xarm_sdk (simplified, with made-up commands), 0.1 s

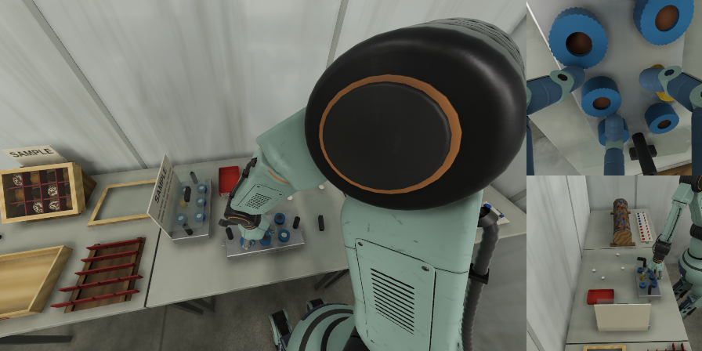R 313 137 907, 14 -16 -98, 67 -71 21, 50, tips 0 -36 147, 27 17 147, -28 16 147. Base. Camera 46 189 1519, 64 -17 -75, -25 -97 0
arm.set_servo_cartesian([312.6, 136.9, 907.2, 168.0, 0.5, 43.0])
arm.set_gripper_position(301)
arm.move_thumb(0.0, -35.6, 147.0)
arm.move_index(27.4, 16.6, 146.6)
arm.move_middle(-27.5, 15.9, 146.8)
base.move(0.0, 0.0, 0.0)

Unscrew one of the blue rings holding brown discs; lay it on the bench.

arm.set_servo_cartesian([340.2, 143.0, 905.3, 167.1, 0.2, 42.7])
arm.set_gripper_position(293)
arm.move_thumb(0.0, -32.6, 148.0)
arm.move_index(26.9, 16.7, 146.1)
arm.move_middle(-27.6, 16.1, 146.8)
